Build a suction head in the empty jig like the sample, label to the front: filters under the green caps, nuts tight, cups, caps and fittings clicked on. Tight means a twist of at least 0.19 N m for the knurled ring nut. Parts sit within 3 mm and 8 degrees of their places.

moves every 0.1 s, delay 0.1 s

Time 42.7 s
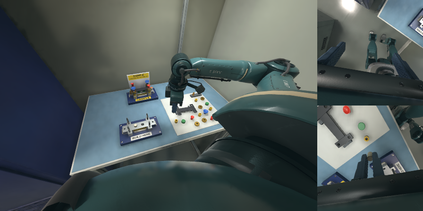C545 R517593335503600499491500400012e590545331 L418538257500600499582500557110e385498191 E466546

R449496488500487500500
R451497488500486500500
R457499490500487501500
R464502491501488501500
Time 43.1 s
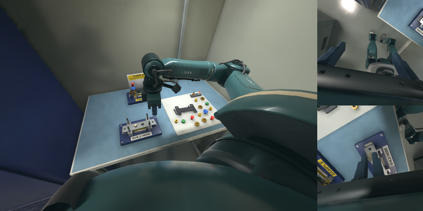C545 R494591329503600500512500401012e566550342 L418538257500600499582500557110e385498191 E466546

R476509494501490501500
R485515497500492500500
R493521499500494500500
R498525499500496501500
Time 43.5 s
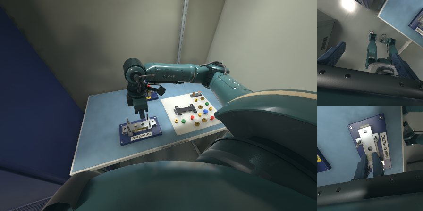C545 R483595327502600501527500404012e554553344 L418538257500600499582500557110e385498192 E466546

R500520500
R500512500
R500505500
R500502500
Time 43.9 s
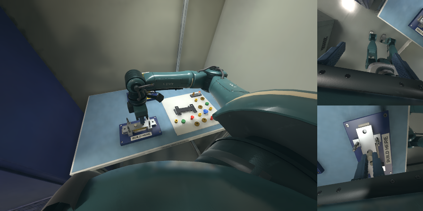C545 R482603326501600501531500405012e554556343 L418538257500600499582500557110e385498191 E466546

hold
hold
hold
R500502500
R499504500
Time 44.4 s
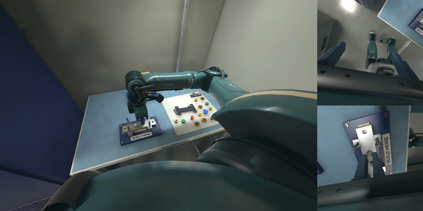C545 R482604326501600501530500405012e554557343 L418538257500600499582500557110e385498191 E466546

R499505500
R500505500
R500505500
R500505500
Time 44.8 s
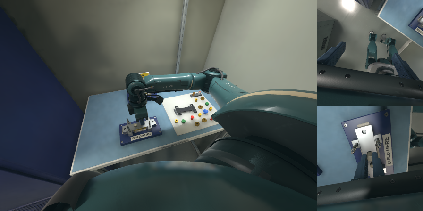C545 R482606326501600501530500405012e554558343 L418538257500600499582500557110e385498191 E466546

R500505500
R500505500
R500505500
R500505500
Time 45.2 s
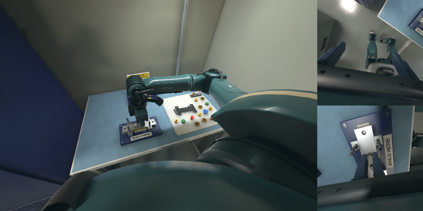C545 R482608326501600501530500405012e554559343 L418538257500600499582500557110e385498191 E466546

R500505500
R500504500
R500502500
hold
hold
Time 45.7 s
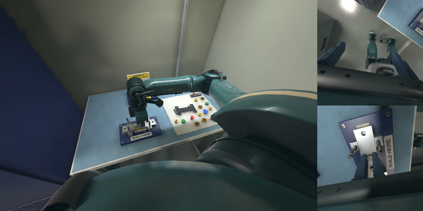C545 R482610326501600501530500405012e555559342 L418538257500600499582500557110e385498192 E466546

R500500500
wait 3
R500500500500500500510
R500500500500500500509
hold
hold
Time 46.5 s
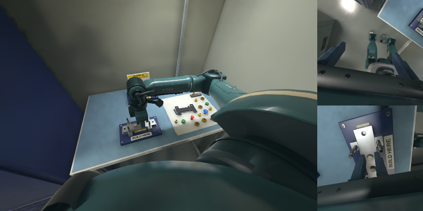C545 R482609326501600501530500405021e555559342 L418538257500600499582500557110e385498191 E466546

R500498500
R500492500
R500482500
R501470500
R505464500500500500510
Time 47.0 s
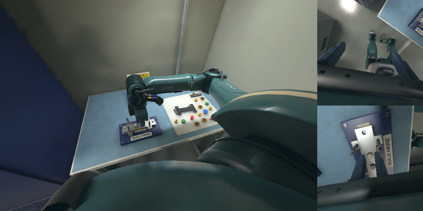C545 R482606326501600501530500405021e554558343 L418538257500600499582500557110e385498191 E466546

R511469502
R520481504
R530495506
R539507508
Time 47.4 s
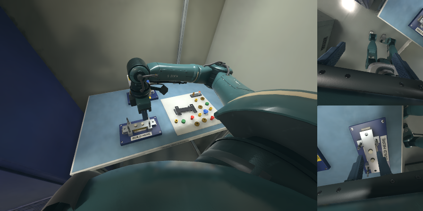C545 R487593327501600501530501405031e559552344 L418538257500600499582500557110e385498192 E466546

R545515509
R550519510
R551520510500500499500
R549520509
